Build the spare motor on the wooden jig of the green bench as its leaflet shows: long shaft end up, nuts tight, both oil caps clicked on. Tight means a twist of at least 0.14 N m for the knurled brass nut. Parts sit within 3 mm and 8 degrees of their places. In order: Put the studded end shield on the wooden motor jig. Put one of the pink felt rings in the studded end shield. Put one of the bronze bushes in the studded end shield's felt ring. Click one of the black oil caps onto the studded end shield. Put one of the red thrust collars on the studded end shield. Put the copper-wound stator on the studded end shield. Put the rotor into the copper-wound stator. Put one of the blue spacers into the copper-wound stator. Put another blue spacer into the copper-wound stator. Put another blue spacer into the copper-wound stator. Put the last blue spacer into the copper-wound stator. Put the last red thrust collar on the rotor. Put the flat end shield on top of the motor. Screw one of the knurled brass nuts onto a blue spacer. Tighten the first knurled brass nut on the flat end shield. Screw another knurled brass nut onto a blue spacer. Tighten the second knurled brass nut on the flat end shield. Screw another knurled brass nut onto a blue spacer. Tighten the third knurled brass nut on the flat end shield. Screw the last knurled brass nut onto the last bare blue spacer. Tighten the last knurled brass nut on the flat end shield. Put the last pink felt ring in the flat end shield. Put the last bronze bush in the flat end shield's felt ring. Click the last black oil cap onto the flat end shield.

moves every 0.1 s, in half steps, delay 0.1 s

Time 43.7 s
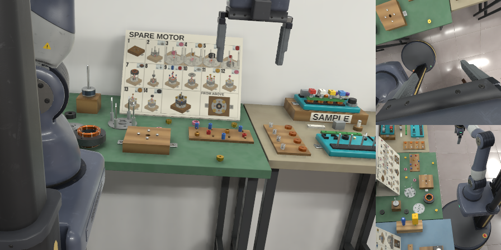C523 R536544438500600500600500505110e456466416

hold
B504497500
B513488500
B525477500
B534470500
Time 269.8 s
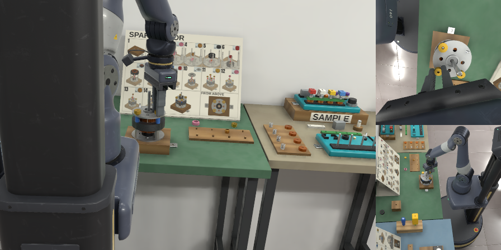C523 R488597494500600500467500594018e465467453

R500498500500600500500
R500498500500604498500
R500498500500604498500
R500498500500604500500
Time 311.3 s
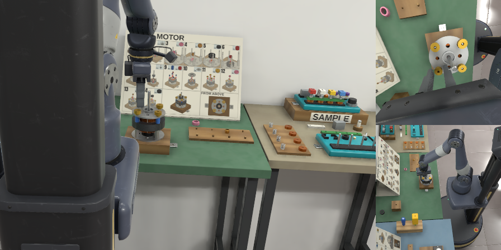C523 R473596509500600501534501406026e461469460

R500500498500394500500
R500500500500396500500
R500500500500398500500
R502500500500398498500
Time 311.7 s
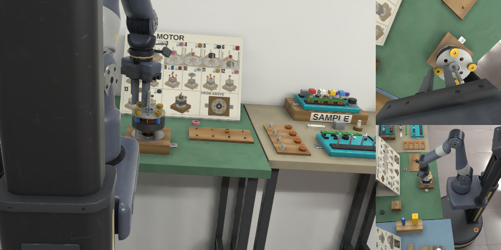C523 R473597508500600501591501458026e461469460

R502500498500396498500
R500500498500396500500
R500498500500396500500
R500498500500396500500
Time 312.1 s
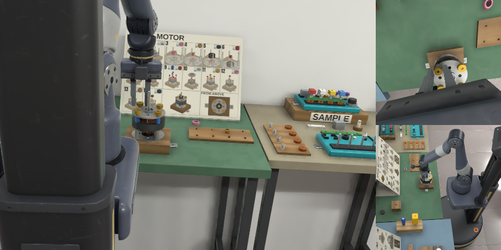C523 R473597508500600501594500535026e461469460

R500500500500396500500
R500500498500396500500
R500500498500396500500
R500500498500398500500
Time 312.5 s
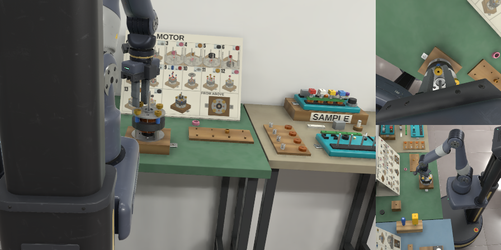C523 R473597508500600501541500591026e461469460

R500500500500396498500
R500500500500396498500
R500500500500396500500
R502500498500396500500
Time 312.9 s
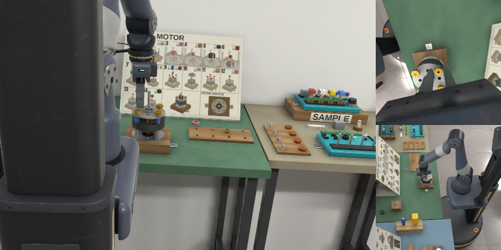C523 R473597508500600500465500594026e461469460

R502500498500420500500
R500498500500462500500
R500498500500490500500
hold
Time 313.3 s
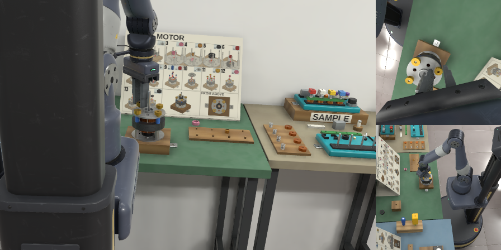C523 R473597508500600500434500575026e461469460

hold
R500500500500500500474
hold
hold
hold
